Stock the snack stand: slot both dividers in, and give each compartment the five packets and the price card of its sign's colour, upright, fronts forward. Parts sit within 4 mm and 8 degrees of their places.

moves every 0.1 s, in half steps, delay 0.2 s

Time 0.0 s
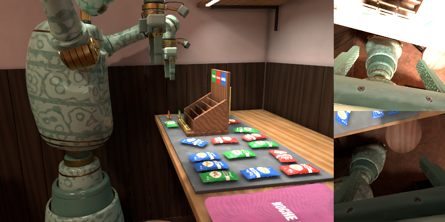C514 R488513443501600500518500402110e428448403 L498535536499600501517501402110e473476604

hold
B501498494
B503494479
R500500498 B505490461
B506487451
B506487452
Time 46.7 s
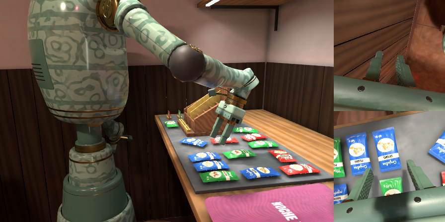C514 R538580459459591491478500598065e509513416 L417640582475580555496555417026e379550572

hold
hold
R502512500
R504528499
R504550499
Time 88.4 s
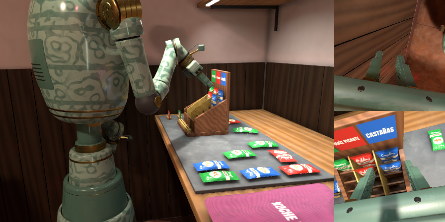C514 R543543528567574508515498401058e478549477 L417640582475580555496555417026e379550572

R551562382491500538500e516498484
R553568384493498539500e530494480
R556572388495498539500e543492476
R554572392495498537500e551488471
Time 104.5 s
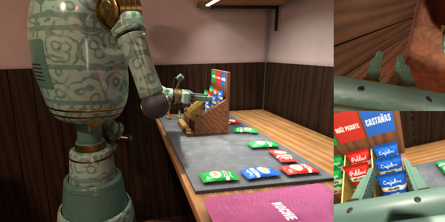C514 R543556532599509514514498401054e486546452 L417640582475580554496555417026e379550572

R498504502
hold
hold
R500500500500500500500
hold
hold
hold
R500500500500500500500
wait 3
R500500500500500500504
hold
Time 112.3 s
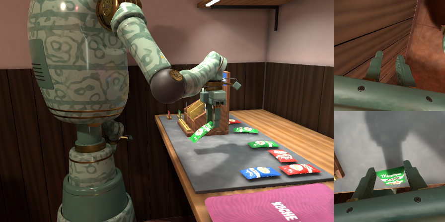C514 R537572483502600503525502403054e496529422 L417640582475580555496555417026e379550572

R464458638523506479500e496546593
R465456636521506477500e493544604
R467452633519506473500e491538614
R475446632516508470500e488528625
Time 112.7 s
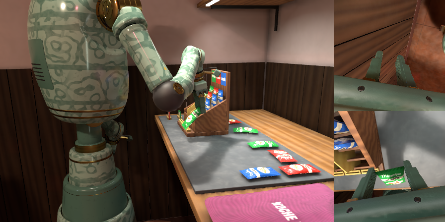C514 R530565508516597516522512403054e497538439 L417640582475580555496555417026e379550572

R482442627509510464500e489516633
R494436622500510458500
R505430616493512450500
R515432601491512445500
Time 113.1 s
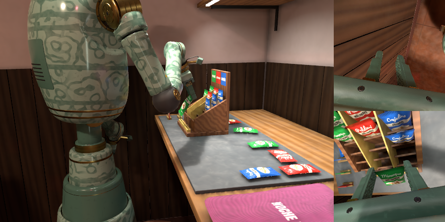C514 R524554539540588525520519404054e495544464 L417640582475580554496555417026e379550572

R521442582489512445500
R521464552490508457500
R518484528494504471500
R511496511496502484500
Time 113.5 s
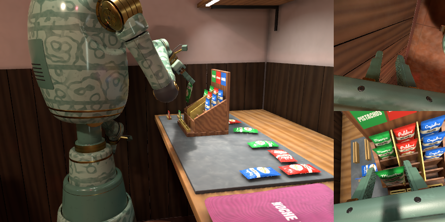C514 R526540560571568515516505401054e495539490 L417640582475580554496555417026e379550572

hold
R500502498500500498500
hold
hold
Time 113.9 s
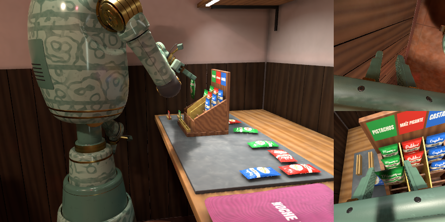C514 R528538564580558512514500401054e497536494 L417640582475580554496555417026e379550572

R512508502e520490495
R525520505498498500500
R537530505
R541536505498500500500
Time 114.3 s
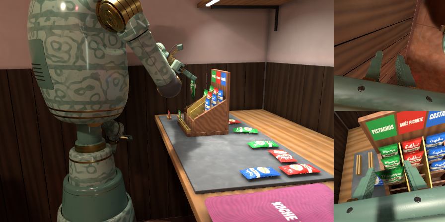C514 R529538564581558512514500401054e499536493 L417640582475580554496555417026e379550572

R533540506498500500500
R519546506
R506548503e515494490
R500548500
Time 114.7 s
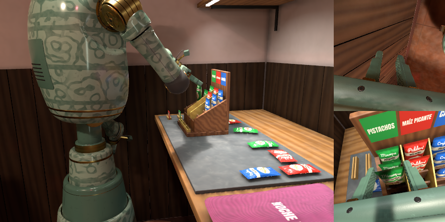C514 R536545565581558511514499401054e505532491 L417640582475580555496555417026e379550572

R498546498
R498538498
R498520500
hold
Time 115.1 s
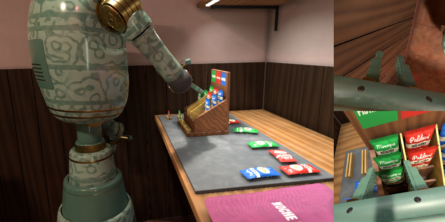C514 R538556566581558511515498401054e507532489 L417640582475580554496555417026e379550572

hold
R498502500500500502504
hold
hold
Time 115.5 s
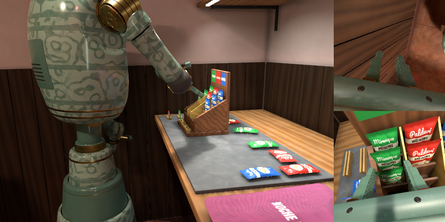C514 R538558566581558511515499401054e507532489 L417640582475580555496555417026e379550572

R500498500
hold
hold
hold
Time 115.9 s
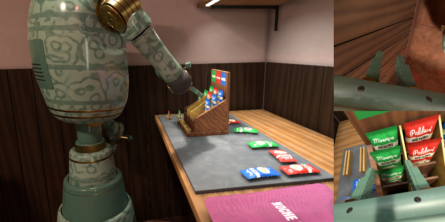C514 R538559566580558511515499401058e507532489 L417640582475580554496555417026e379550572

R492486497
R481474494
R472460490500500502500
R471456478499500504500e483514494
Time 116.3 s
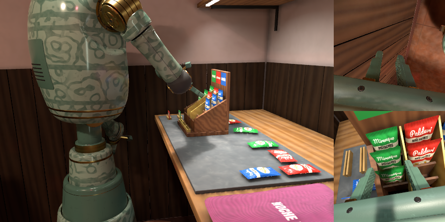C514 R537558566580558511515499401058e506533489 L417640582475580554496555417026e379550572

R481458446500500512500
R495466414500502518500
R507478386499504524500
R514488373500504528500e478528410
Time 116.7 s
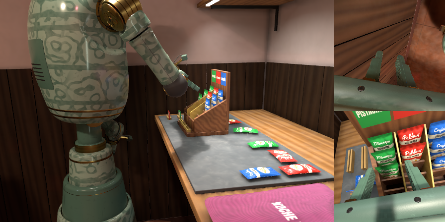C514 R532550560578562512515499401058e503536486 L417640583475580554496555417026e379550572

R521496366500504528500e481522404
R525500368500506528500e478516406
R527508367500510528500e472510409
R527516367500512530500e476502406
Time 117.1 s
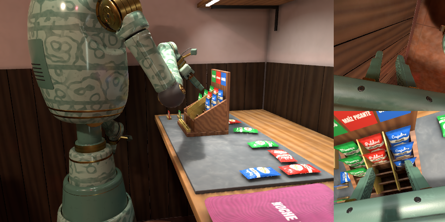C514 R533546539566574511514502401058e499542468 L417640582475580554496555417026e379550572

R527526371500514528500
R529534371500514528500
R530540373497514527500
R528544377497514525500e470476411
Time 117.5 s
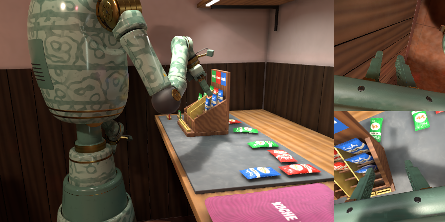C514 R539548513550586509507506400058e495542448 L417640582475580554496555417026e379550572

R526546378497512521500e458482425
R525548380496506517500e451484436
R522548376496500513500e444486443
R518546377497496508500e441488451
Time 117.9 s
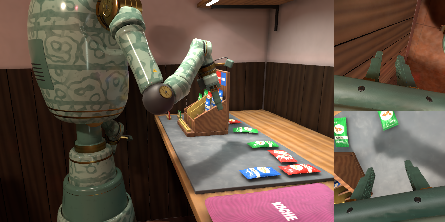C514 R545558484532595504496505400058e488538429 L417640582475580554496555417026e379550572

R514542375496492503500e438488458
R512540373494486501500e441486465
R510538374496482499500e446486471
R508538374496480499500e452488476
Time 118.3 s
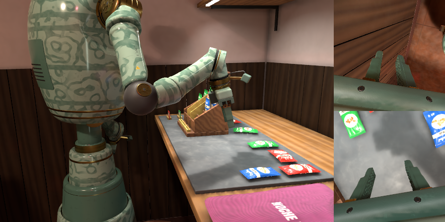C514 R549568458526597503498504400058e477535418 L417640582475580554496555417026e378550572

R505538384496478497500
R503538399496480497500
R501532429498484498500
R500526458498490500500
